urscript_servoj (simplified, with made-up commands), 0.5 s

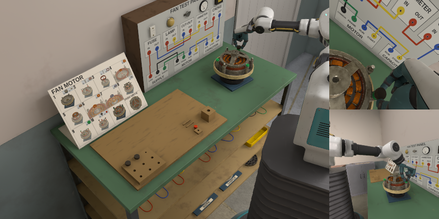R joints -6 86 90 72 -46 22, 455 -621 156, 2 1 -100, 96 -28 1, 6, tips 11 32 124, 15 63 126, 7 43 71, -10 41 63, -21 40 58. Torso joints 344. Base. Camera 94 905 1098, 36 -65 -67, -89 -45 -4
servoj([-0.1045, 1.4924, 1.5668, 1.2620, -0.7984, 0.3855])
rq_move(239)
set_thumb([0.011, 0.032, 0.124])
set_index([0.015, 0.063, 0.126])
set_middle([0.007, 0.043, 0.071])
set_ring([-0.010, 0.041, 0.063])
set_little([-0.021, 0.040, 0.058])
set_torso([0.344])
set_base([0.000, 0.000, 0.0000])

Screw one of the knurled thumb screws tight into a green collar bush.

servoj([-0.1340, 1.5133, 1.5795, 1.2337, -0.7811, 0.4624])
rq_move(255)
set_thumb([0.021, 0.065, 0.109])
set_index([0.022, 0.029, 0.109])
set_middle([0.007, 0.043, 0.066])
set_ring([-0.010, 0.041, 0.059])
set_little([-0.021, 0.040, 0.054])
